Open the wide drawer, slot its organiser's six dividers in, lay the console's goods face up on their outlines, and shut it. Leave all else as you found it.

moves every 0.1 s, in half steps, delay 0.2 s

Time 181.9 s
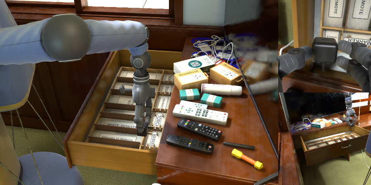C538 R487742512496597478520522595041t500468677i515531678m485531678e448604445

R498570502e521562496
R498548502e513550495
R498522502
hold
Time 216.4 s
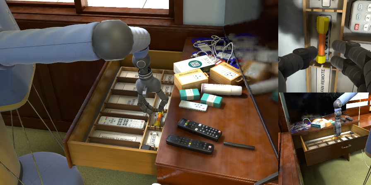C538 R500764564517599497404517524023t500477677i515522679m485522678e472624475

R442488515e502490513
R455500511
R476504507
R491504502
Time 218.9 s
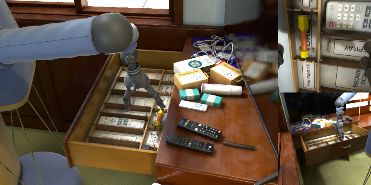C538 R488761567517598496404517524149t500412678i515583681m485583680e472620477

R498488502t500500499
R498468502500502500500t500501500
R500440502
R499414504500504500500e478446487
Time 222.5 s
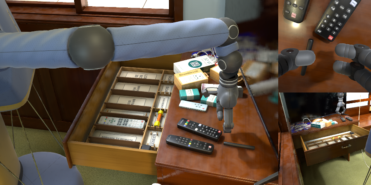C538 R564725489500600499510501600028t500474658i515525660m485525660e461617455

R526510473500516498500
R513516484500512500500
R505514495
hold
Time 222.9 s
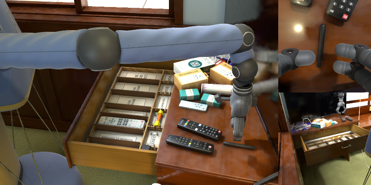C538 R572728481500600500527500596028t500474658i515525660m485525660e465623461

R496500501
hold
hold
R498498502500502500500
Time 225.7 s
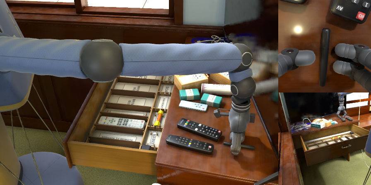C538 R571742480500600500529500596028t500474658i515525660m485525660e465629458

R498496502
hold
R498496502
hold
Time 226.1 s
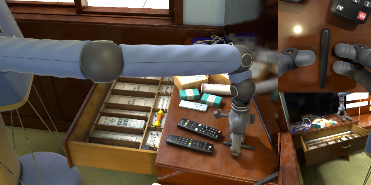C538 R571743480500600500529500596028t500474658i515524660m485525660e466630458

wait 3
R498498502t500503500i500496500m500496500
Rt500504500i500495500m500495500
Rm500495500
Rt500503500i500495500m500495500
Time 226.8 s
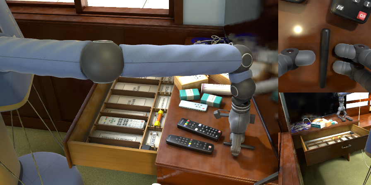C538 R571743480500600500529500596027t500474658i515524660m485524660e465630458

Rt500503500i500495500m500495500
Rt500503500m500495500
Rt500503500i500496500m500495500
Rt500504500i500496500m500495500
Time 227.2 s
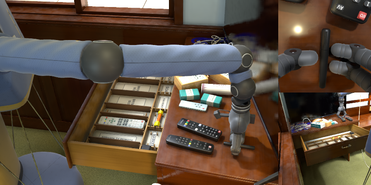C538 R571743480500600500529500596017t500479658i515518660m485518660e465630458

Rt500504500i500496500m500495500
Rt500499500i500496500m500498500
Rt500500499i500500499m500499499
Rt500502498i500499499m500498498
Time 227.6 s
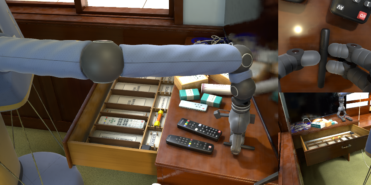C538 R571743480500600500529500596009t500482659i515514660m485513660e465630458

hold
Rt500504499m500498499
hold
hold
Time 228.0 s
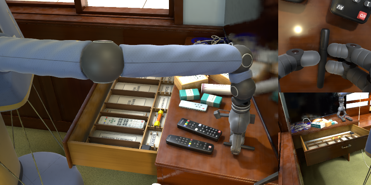C538 R571743480500600500529500596008t500482658i515513659m485512660e466630458

R496484501i500498499
R495468503498498500500
R493450505498492500500
R485442511498484500500
R465456521498476500500
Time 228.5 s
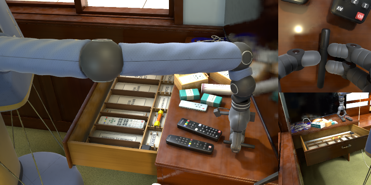C538 R571740480500600499528500596008t500482658i515513659m485512660e465629457

R444478534496470497500
R432494541496466497500e473480464
R430496543496464499500
R432496545496464499500
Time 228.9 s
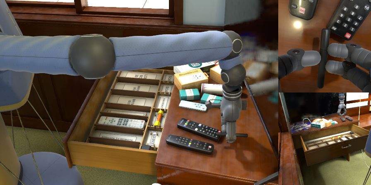C538 R563733484502600498510502599008t500482658i515513659m485512660e460622452

R432496545498464500500
R430496543498464500500
R430494541496464499500
R432496543496464501500e483486484
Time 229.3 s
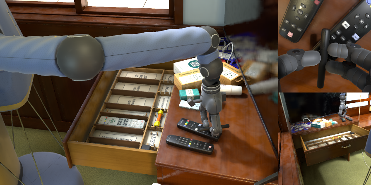C538 R549732493505600496484505599008t500482658i515513659m485512660e454618445

R432496543498464502500e484486487
R432496543498464500500
R430496543496464499500
R432494543496464499500
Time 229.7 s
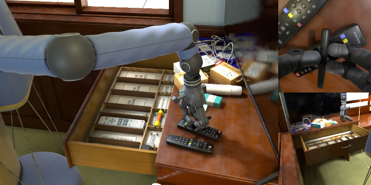C538 R536732501507600494459508591008t500482658i515513659m485512660e449614440

R432494545496464499500
R432496543498466500500e489492492
R430496543498466500500
R430496541496464499500
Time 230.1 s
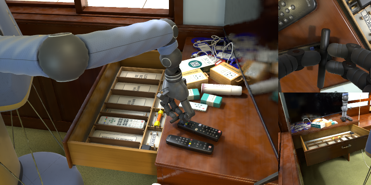C538 R520731511511599494434512574008t500482658i515513659m485512660e445611437

R430498543496464499500
R432502543496464499500
R432510541496464499500e500500500
R432526541496464499500e505502505
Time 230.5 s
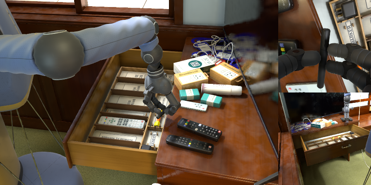C538 R508731518514599494420515558008t500482658i515513659m485512660e444610436

R435542540496466499500e513514507
R442564535498468500500e520530510
R453582529498472500500
R467596520498480500500
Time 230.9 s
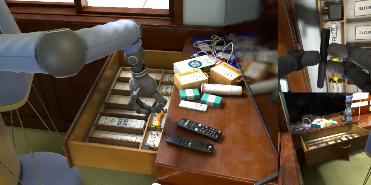C538 R495738526517598495408517534008t500482658i515513659m485512660e445610438

R479600512500488500500e529564508
R489598506500494500500e525562505
R496590501
R498570500500498500500e512568492
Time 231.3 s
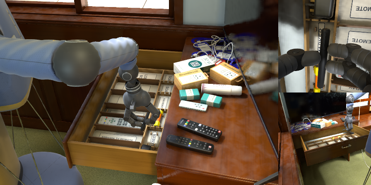C538 R489759530517598496404518522008t500482658i515513659m485512660e452620441

R498544502e502566482
R498520502e496546481
Re496520489
R498498502500500498500
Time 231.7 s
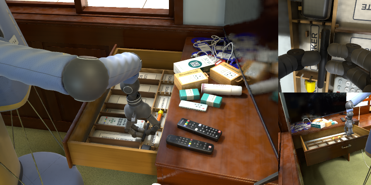C538 R489772530517599496404517521008t500482658i515513659m485512660e456632442

hold
hold
R500496502
R504498501
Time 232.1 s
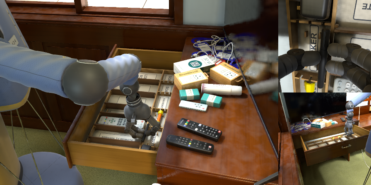C538 R489773530517598496404518521008t500482658i515513659m485512660e455635441

R508498502
R508500500
R508500500
R508500500
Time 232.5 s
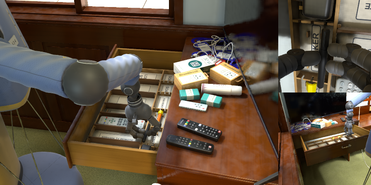C538 R490773530517598496404518521008t500482658i515513659m485512660e456635441

R510498500
R510498500
R508498500
R508500500
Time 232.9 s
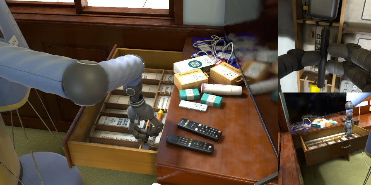C538 R492774529517598496404518521008t500482658i515513659m485512660e456635441

R508500500
R508500500
R508500500
R506502501
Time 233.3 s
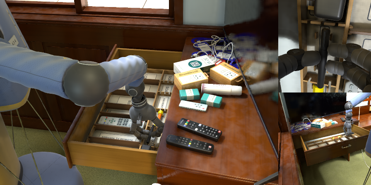C538 R494774529517598496404518521008t500482658i515513659m485512660e456636441

R504504501
R502506500500498500500
R500506500
R498496502
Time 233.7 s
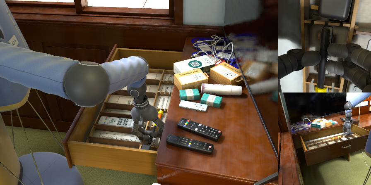C538 R496776529517598496404518521008t500482658i515513659m485512660e456637441

hold
hold
hold
hold
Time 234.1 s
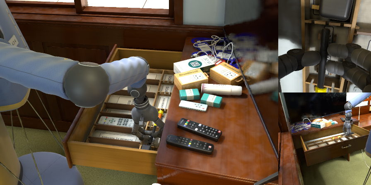C538 R496775529517598496404517520008t500482658i515513659m485512660e456637441

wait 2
R498496502500502500500m500498500
Rt500501500i500499500m500499500
Rt500499500i500501500m500501500
R498496502t500498500i500502500m500502499
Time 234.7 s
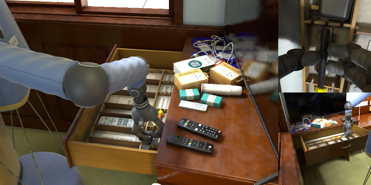C538 R496775529517598496404517521008t500482658i515513659m485513660e456637441

R489488504t500497500i500503500m500503500
R478480506t500496500i500504500m500504500
R472476509t500498500i500504500m500506500
R472476507i500504500
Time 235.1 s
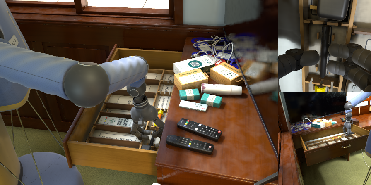C538 R495774529517598496404517521013t500480659i515516659m485515660e456636441

R478470506500500502500m500503500
R487462503
R493450503e489472494
R497436504e486462491
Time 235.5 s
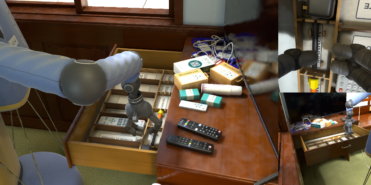C538 R490769530517599496404517521019t500478659i515520660m485520660e455634440

R500412502e478452487
R500396502e473446484
R502392500e472446486
R504400503e476452489
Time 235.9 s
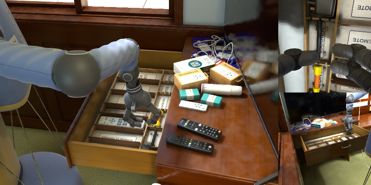C538 R490751530517599497404517521019t500478659i515520660m485520660e450623437

R502430502e483464494
R500462502e491484496
R500486502e497500495
R500494502e499504496
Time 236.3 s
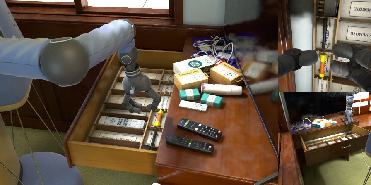C538 R490737530517599497404517521019t500478659i515520660m485520660e447615436

Re498502498
hold
hold
Ri500501501
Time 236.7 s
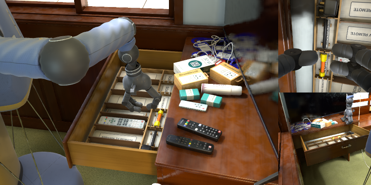C538 R490736530516599496404517521019t500478659i515520660m485520660e446614436

Rt500488508i500512508m500513508
Rt500456515i500544516m500544516
Rt500423507i500570510m500571510
Rt500419491i500579494m500579494
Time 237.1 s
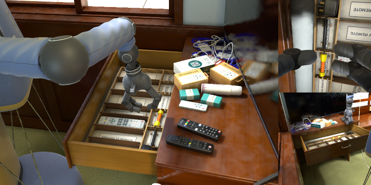C538 R490736530516599496404517521047t500464667i515534669m485534669e446614437

Ri500555487
Ri500532486m500533486
Rt500490493i500514492m500514492
hold
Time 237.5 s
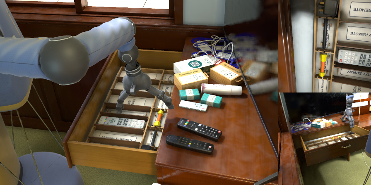C538 R490736530516599496404517521152t500385660i515612664m485612664e446614437

R500496500t500506506i500495503m500496502
R511494486t500505505i500494503
R524492470502502502500t500506505
R543488448503506505500t500505504i500495503m500496502
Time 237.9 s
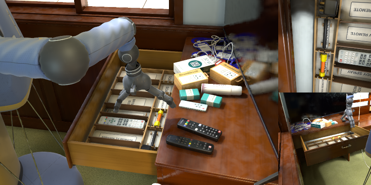C538 R491736529516599496404517521152t500386661i515613663m485615662e446615436

R557486432503508507500i500496503m500496502e471510463
R565484421501508506500m500496502
R567482420501508506500m500496503
R568482418501508506500t500503502i500498501
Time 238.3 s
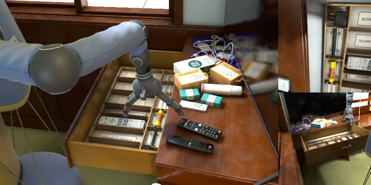C538 R501734518512599498404512525152t500390665i515609666m485611664e441616430

R570482416501508506500t500501500i500499501e488506487
R570482418501508506500t500499500e495500495
R569482420501508506500t500499499e500500500
R565482421501508506500e507502506
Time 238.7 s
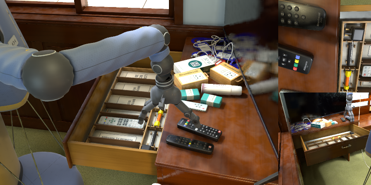C538 R517731498505600499405505531152t500392666i515607667m485608667e437617426

R558484428501506506500
R543490450499506504500
R524500470
R508502489498502500500
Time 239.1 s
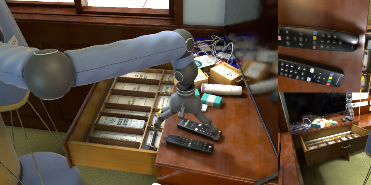C538 R529728484500600501407499536152t500391665i515607667m485607667e439617427

R500498498
hold
hold
R504510503t500502502i500498502m500498502
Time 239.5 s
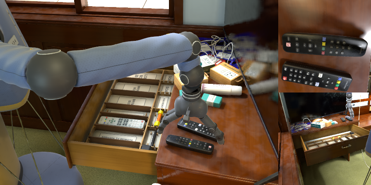C538 R531729482499600500407499537152t500391665i515607667m485607667e439618427

R507524504t500501501i500497502m500497502
R507536504500502498500t500501501i500498501m500498501
R504536503
R498534502t500501501
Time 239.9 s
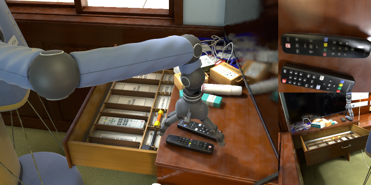C538 R532734482500600500407500537152t500392666i515605669m485605669e441620428

R498526502e509510506
R498516502e507506506
Re505506503
hold
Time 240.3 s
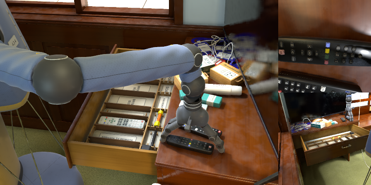C538 R532740482500600500407500538152t500393667i515605668m485605668e442622429

Rt500505503i500497502m500497502
Rt500505504i500496503m500496503
Rt500505503
Rt500505503i500501499m500496503
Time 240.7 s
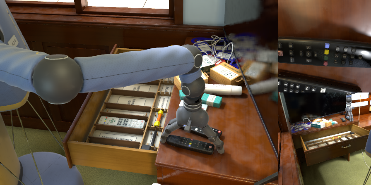C538 R532740482500600500407500538152t500396669i515605669m485604669e442622428

Rt500506504m500495503
Rt500504503
Rt500505503m500494503
Rt500507504
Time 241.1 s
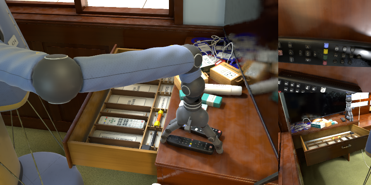C538 R532740482500600500407500538152t500399672i515605668m485602671e442622428

Ri500501500
Rm500495503
Rt500506503
Rt500506503
R498502502500500502500m500495504
Rm500494504
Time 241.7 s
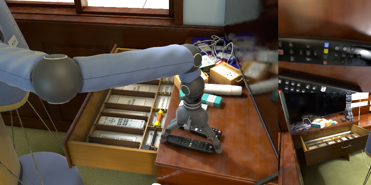C538 R532739482501600500407501538152t500402674i515606668m485600672e442622428

Rm500493504
Rm500497501
R496504501t500502501i500497502m500492504
Rt500508503i500492504m500488505
Rt500514505i500489505m500483507
Rt500517506i500489505m500482507
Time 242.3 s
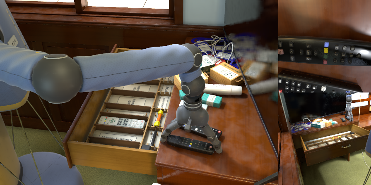C538 R532739482501600500407500538152t500403674i515604670m485600674e442622428

Ri500492504
hold
Ri500492504
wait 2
R496492501
R496476501
R491456504i500490504m500489504
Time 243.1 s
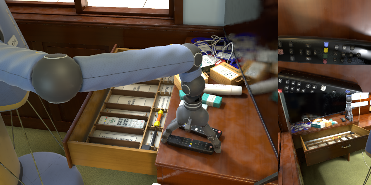C538 R533739482500600500407500537152t500406675i515601671m485596675e442622428

R479442512498498500500t500512505i500485507m500497502
R448454526500496500500
R416480540500494500500t500512505i500482508
R399496547500494500500e467500471
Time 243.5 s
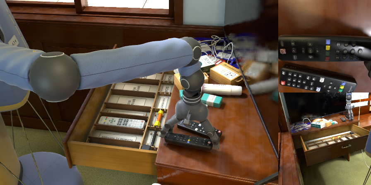C538 R531732483500600500407500537152t500410677i515603670m485586679e440619427

R396500548500494502500t500514504i500481508
R396500550502494502500
R396500550502494502500i500480509
R394500550502494502500e477504481
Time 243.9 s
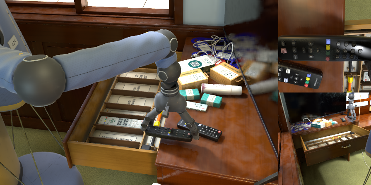C538 R510730492501600500405501533152t500410677i515603670m485587680e431618420

R394500550499494504500i500479509m500499500
R394500550499494504500
R396502550502494502500
R396512548502494502500i500477509e492508490
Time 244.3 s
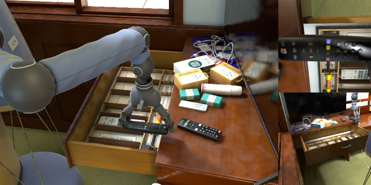C538 R488730502501600499404502529152t500411677i515603671m485587679e427619416

R399524547502494502500e500504500
R408542542501494504500m500501500
R419560539501494504500
R435580530
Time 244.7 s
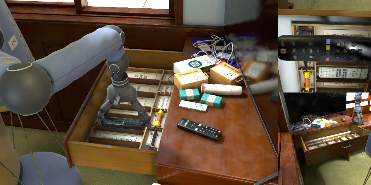C538 R470733510502600499403502525152t500410677i515603671m485587679e427619416

R452592523e529552508
R471596514502498500500e525552507
R484590507e521550508
R493570503
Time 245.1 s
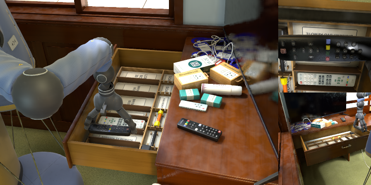C538 R457749516500600500403500523152t500410677i515603671m485588679e433626419

R496546501
R498520502t500513505i500476510
hold
hold
